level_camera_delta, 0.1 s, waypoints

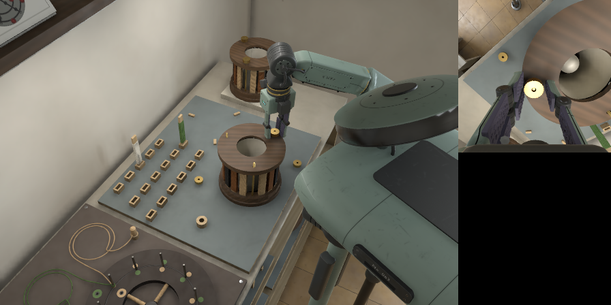R 132 854 917, 0 100 0, -91 0 -42, 32. Base. Camera 1916, 0 72 70, 100 0 0

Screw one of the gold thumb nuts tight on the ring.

R501500500500438500500 B500500500
